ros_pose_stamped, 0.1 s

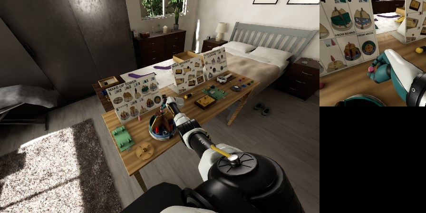R 625 -487 66, 37 44 -82, 76 -65 0, 5, tips 15 30 124, 16 58 125, 6 44 70, -10 41 62, -21 39 57. Base. Head -34 43. Camera 39 -92 743, 61 -39 -69, -56 -83 -3
pose: {position: {x: 0.6249, y: -0.4867, z: 0.0655}, orientation: {x: -0.866, y: -0.399, z: -0.273, w: 0.127}}
gripper: {position: 0.0053}
thumb: {thumb_x: 0.0150, thumb_y: 0.0305, thumb_z: 0.1241}
index: {index_x: 0.0161, index_y: 0.0577, index_z: 0.1255}
middle: {middle_x: 0.0061, middle_y: 0.0439, middle_z: 0.0702}
ring: {ring_x: -0.0095, ring_y: 0.0406, ring_z: 0.0622}
little: {little_x: -0.0206, little_y: 0.0395, little_z: 0.0566}
base: {forward: 0.0000, left: 0.0000, turn_left: 0.000}
head: {pan: -0.600, tilt: 0.749}

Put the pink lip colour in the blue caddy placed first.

pose: {position: {x: 0.6242, y: -0.4863, z: 0.0783}, orientation: {x: -0.867, y: -0.398, z: -0.272, w: 0.127}}
gripper: {position: 0.0000}
thumb: {thumb_x: 0.0199, thumb_y: 0.0659, thumb_z: 0.1075}
index: {index_x: 0.0227, index_y: 0.0239, index_z: 0.1066}
middle: {middle_x: 0.0061, middle_y: 0.0439, middle_z: 0.0672}
ring: {ring_x: -0.0095, ring_y: 0.0406, ring_z: 0.0604}
little: {little_x: -0.0201, little_y: 0.0394, little_z: 0.0547}
base: {forward: 0.0000, left: -0.0001, turn_left: 0.000}
